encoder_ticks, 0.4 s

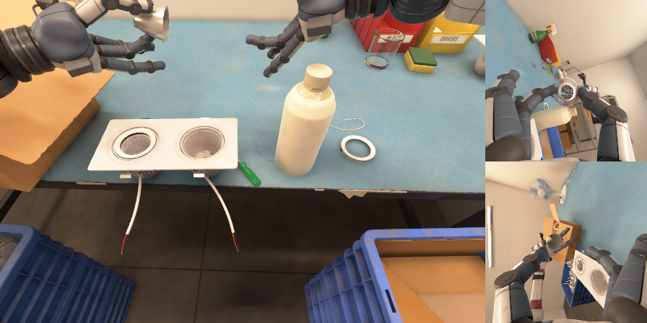R joints 138 42 77 99 -25 -22 105, 717 9 999, 27 92 -29, 23 -36 -91, 68, tips 0 -44 145, 23 103 129, 0 41 147, -23 103 129. L joints 108 71 102 114 -5 -13 67, 706 172 993, 57 -82 1, -33 -22 92, 33, tips 0 27 145, 23 -78 144, 0 -25 146, -23 -78 144. Torso joints 44. Camera 308 3 1157, 60 2 -80, 3 -100 0
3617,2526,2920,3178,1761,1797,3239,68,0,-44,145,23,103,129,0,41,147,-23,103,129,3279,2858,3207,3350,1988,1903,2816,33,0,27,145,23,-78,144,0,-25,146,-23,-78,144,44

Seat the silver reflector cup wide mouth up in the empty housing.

3654,2490,2880,3283,1843,2018,3379,68,0,-44,145,23,103,129,0,41,147,-23,103,129,3056,2877,3440,3412,2151,1917,2683,19,0,19,143,23,-78,144,0,-13,143,-23,-78,144,45
